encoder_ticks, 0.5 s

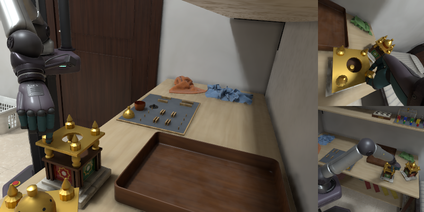R joints 25 51 26 83 -45 16 26, 693 -60 169, 0 0 -100, 100 0 0, 10, tips 14 29 124, 15 64 125, 7 44 71, -10 40 64, -22 40 56. Torso joints 735. Camera 1263 -113 472, -77 52 -37, 53 84 8
2335,2623,2347,2997,1537,2233,2340,10,14,29,124,15,64,125,7,44,71,-10,40,64,-22,40,56,735

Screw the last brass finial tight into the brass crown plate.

2335,2623,2347,2996,1537,2234,2341,12,2,29,124,29,63,125,7,44,70,-10,40,64,-21,41,56,735
